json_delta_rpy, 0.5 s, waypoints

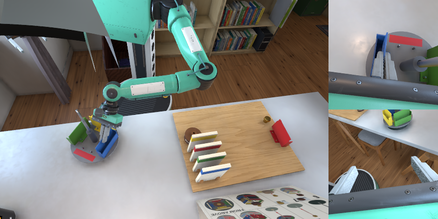R 382 -367 257, 34 79 -51, 91 -41 -4, 110. L 705 117 108, 64 -9 -76, -16 -99 -2, 2. Base. Camera 981 427 790, -58 -12 -80, -25 97 3

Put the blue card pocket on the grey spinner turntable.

{"right": {"position": {"x": 0.0, "y": 0.4, "z": 0.1}, "rotation": {"roll": -0.1, "pitch": -0.1, "yaw": 0.0}}, "left": {"position": {"x": -0.1, "y": 0.2, "z": -0.9}, "rotation": {"roll": 0.0, "pitch": 0.6, "yaw": 0.0}, "grip": 0.20}, "base": {"forward": 0.0, "left": 0.2, "turn_left": 0.0}}
